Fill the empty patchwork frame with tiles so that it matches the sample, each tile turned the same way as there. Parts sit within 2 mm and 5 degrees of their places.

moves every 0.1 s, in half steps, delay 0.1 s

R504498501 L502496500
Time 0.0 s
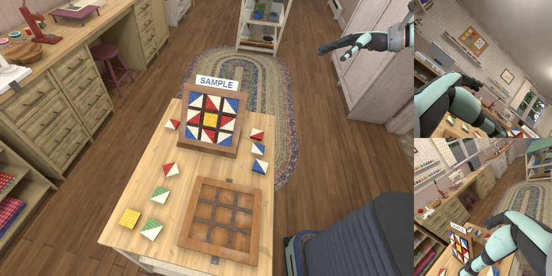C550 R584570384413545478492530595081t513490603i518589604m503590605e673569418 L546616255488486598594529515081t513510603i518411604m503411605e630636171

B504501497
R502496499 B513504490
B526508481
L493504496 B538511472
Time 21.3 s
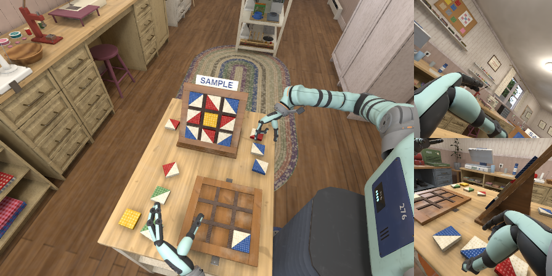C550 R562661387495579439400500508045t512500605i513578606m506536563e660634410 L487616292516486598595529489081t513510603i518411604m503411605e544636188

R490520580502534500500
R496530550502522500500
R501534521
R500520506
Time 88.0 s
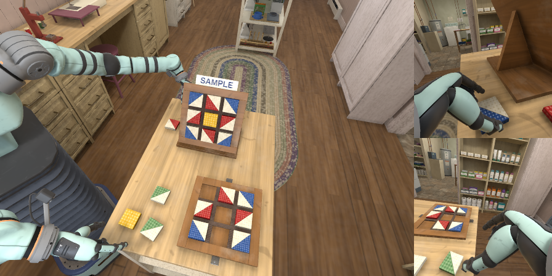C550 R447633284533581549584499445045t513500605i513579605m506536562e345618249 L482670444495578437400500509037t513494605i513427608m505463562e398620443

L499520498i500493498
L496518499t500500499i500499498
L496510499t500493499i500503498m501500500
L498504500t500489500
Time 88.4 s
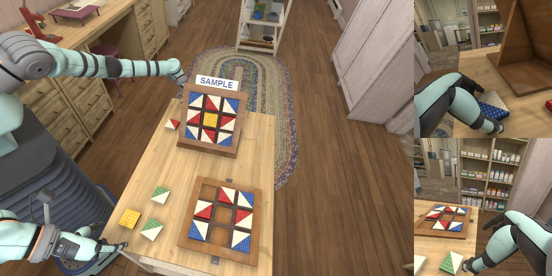C550 R447633284533581549584499445045t513500605i513579605m506536562e345618249 L482675444495577437400500509043t513499605i513423607m505463563e400622441

Lt500489500i500507499
Lt500491500i500511500
Lt500498500i500505500m500500499
Lt501493499i501510500m500500497
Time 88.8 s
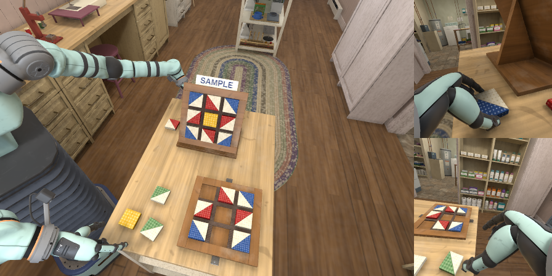C550 R447633284533581549584499445045t513500605i513579605m506536562e345618249 L482675444495578437400500509032t513491605i513428605m506463563e401622440

Lt501487499i501513500
Lm500500497
Lt501485498i501514498m500500497
Li501514498
L496494499m500500497
L496476499
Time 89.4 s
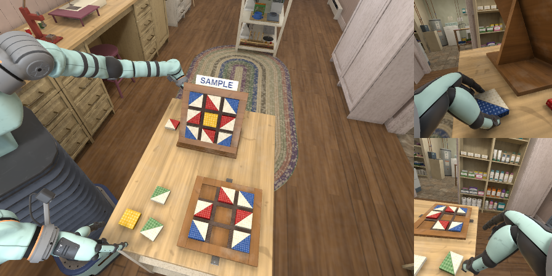C550 R447633284533581549584499445045t513500605i513579605m506536562e345618249 L482675444495578437400500509032t513490604i513429605m506463558e401622440

L494456500
L476440504m500500498
L452434509
L424454508500502500500
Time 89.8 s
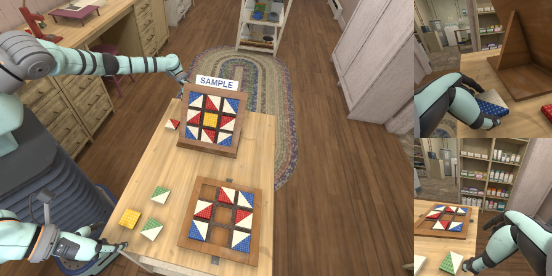C550 R447633284533581549584499445045t513500605i513579605m506536562e345618249 L480667444495578437400500508031t513490604i513429605m506463555e395619444

L408480498498504500500t500486498m500499498
L414492466
L429498431498504500500
L446498410
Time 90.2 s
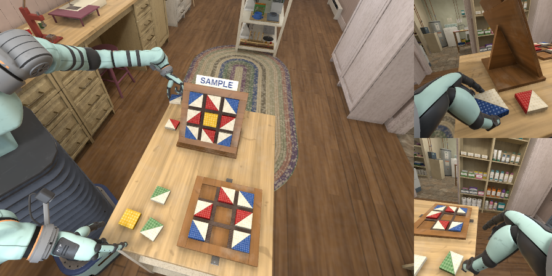C550 R447633284533581549584499445045t513500605i513579605m506536562e345618249 L463661442494578438400500510032t513490604i513429605m506462553e374618449

L460498402498504501500
L470498398498504500500
L474498397498504500500
L478498396e480518483
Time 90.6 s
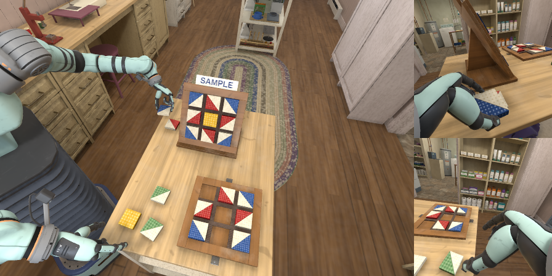C550 R447633284533581549584499445045t513500605i513579605m506536562e345618249 L453662421493578438401500512032t512490604i513429605m506462553e361620446

L483498395498504500500e490522481
L493496395e506524483
L503496396498504500500e523528483
L517496397e542534480
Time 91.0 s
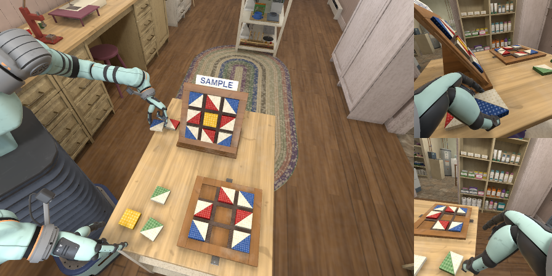C550 R447633284533581549584499445045t513500605i513579605m506536562e345618249 L450662398492578438401500514032t512490604i513429605m506462553e359624443

L531496400500502500500e558538475
L543496408500502500500e572540468
L555496413500504500500e581540462
L565496421e591534459
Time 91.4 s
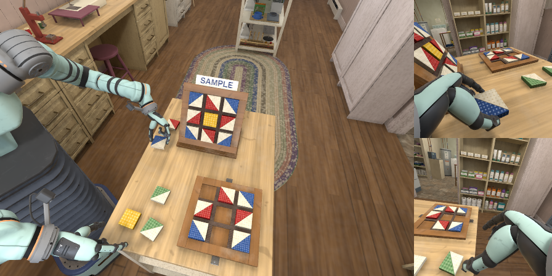C550 R447633284533581549584499445045t513500605i513579605m506536562e345618249 L457662376490578438401500516032t512490604i513429605m506462553e371633437

L572494427500502498500e592528455
L577494430t502485499e593522449
L578496433500502500500e592514444
L578496435
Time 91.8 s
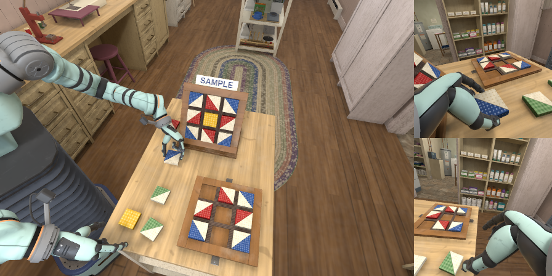C550 R447633284533581549584499445045t513500605i513579605m506536562e345618249 L473662358489578438402500518032t512490604i513429605m506462553e392639427

L578494435500500498500
L578496435500502498500
L576498434
L568508441500500498500
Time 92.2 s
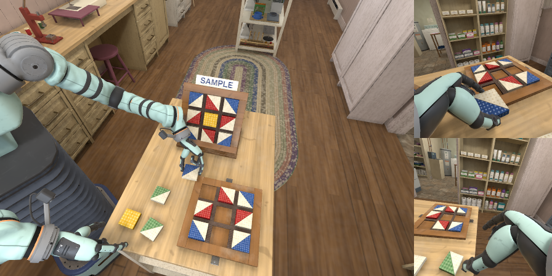C550 R447633284533581549584499445045t513500605i513579605m506536562e345618249 L491662343487578438402500520032t513490605i513429605m506462553e411639413

L557520452500500498500e546496431
L534530471
L509532490
L498520500
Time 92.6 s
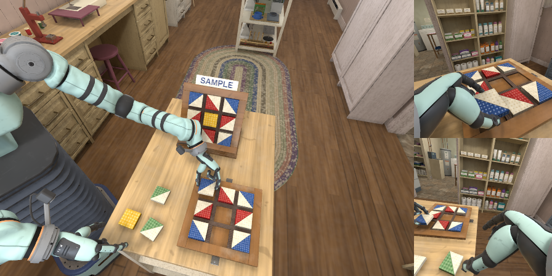C550 R447633284533581549584499445045t513500605i513579605m506536562e345618249 L504666332486578438402500521032t513490605i513429605m506462553e422638399

hold
hold
hold
L498504500500502500500
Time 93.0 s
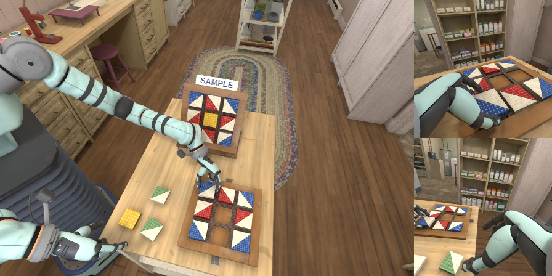C550 R447633284533581549584499445045t513500605i513579605m506536562e345618249 L504669332487578438402500521032t513490605i513429605m506462553e421638398

L498510500
L498508500
L498504500
L500500502
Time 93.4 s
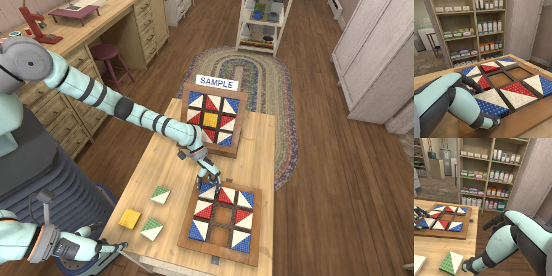C550 R447633284533581549584499445045t513500605i513579605m506536562e345618249 L504672332486578438402500522032t513490605i513429605m506462553e421638398

L503498503
L505498503
L503500505
L500500502t500485498
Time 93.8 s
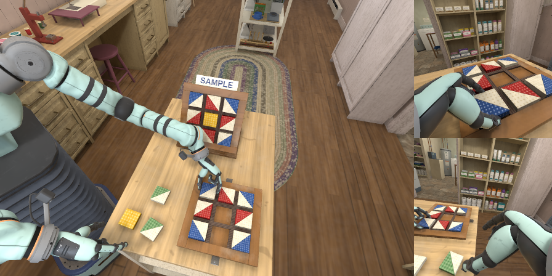C550 R447633284533581549584499445045t513500605i513579605m506536562e345618249 L505672333486578438402500522032t513491605i513430605m506462553e422638397

L496500499
L496500499
hold
hold
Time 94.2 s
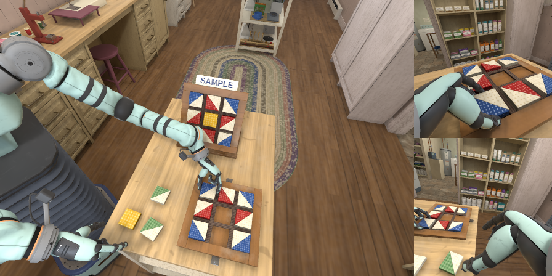C550 R447633284533581549584499445045t513500605i513579605m506536562e345618249 L505673333486578438402500522033t513491605i514430605m506462553e422638397

Lt500489499i500510500
L498496500t500496500i500503500
Lt500501500i500499500
Lt500502500
L498494500t500502500i500498500
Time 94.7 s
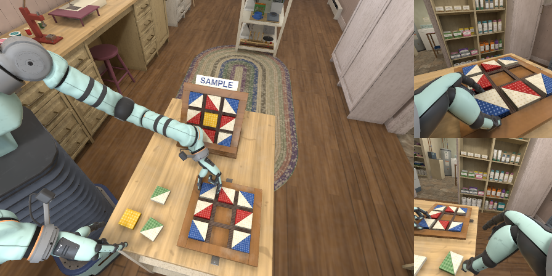C550 R447633284533581549584499445045t513500605i513579605m506536562e345618249 L505673333486578439402500522034t513492605i513429605m506462553e422638397

Lt500502500i500498500
Lt500505500i500495500m500500501
Lt500504500i500496500m500501505
Lm500502506
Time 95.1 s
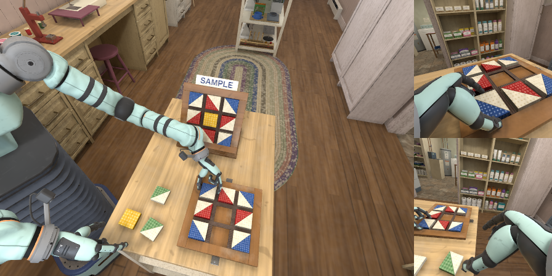C550 R447633284533581549584499445045t513500605i513579605m506536562e345618249 L505673333486578438402500522039t513495605i513426605m506462553e422638397

L498494500i499497500m500501506
L500476500m500500505
L495458503t499500500
L475450517
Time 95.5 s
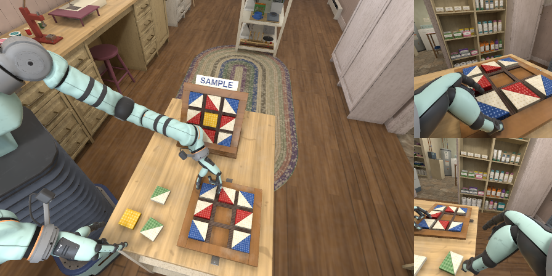C550 R447633284533581549584499445045t513500605i513579605m506536562e345618249 L505671333486578438402500522041t513498605i513425606m506464560e422638398

L453448532500502500500m500500501
L431466547
L416486555500502500500e434512566
L411496560e424510564
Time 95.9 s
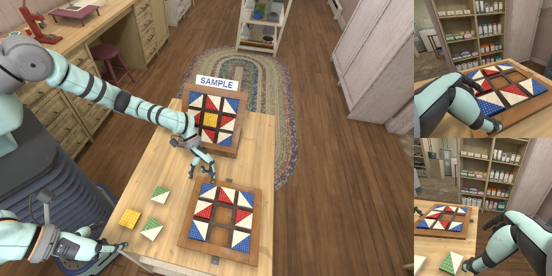C550 R447633284533581549584499445045t513500605i513579605m506536562e345618249 L496662339487578439402500522042t512498605i512423605m506464562e416638409

L410498562500504500500t500501500e422502565
L412498563e421494563
L414498565e417488560
L417498570501504502500e416482557
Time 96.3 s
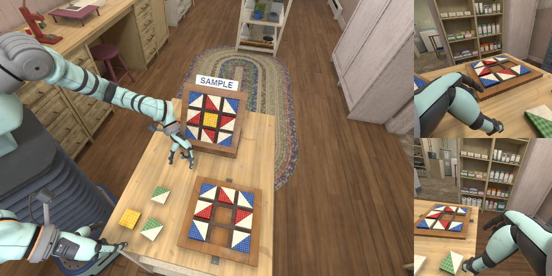C550 R447633284533581549584499445045t513500605i513579605m506536562e345618249 L477661353486578439403501523043t512499605i512423605m506464562e398639424

L420498575502504500500i500499500
L425498578
L430498584
L439498590500504502500e424458539
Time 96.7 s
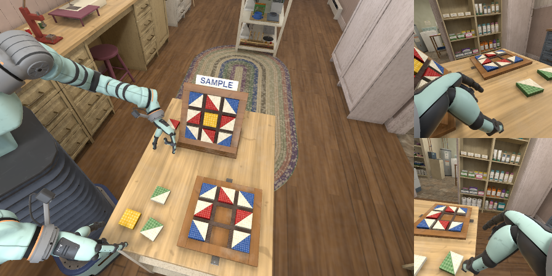C550 R447633284533581549584499445045t513500605i513579605m506536562e345618249 L460661370486579440403501524044t512499605i512422605m506464562e378633436

L450498595t500501500e435460529
L467500599502502500500e452460527
L485498601502502500500i500499500e476466523
L517498597
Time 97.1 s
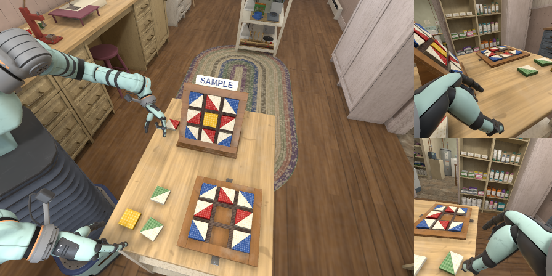C550 R447633284533581549584499445045t513500605i513579605m506536562e345618249 L449662391485579441403500526044t512500605i512422605m506464562e364624443

L544500589500502500500
L558508574502502499500
L556516557502502499500
L535526533
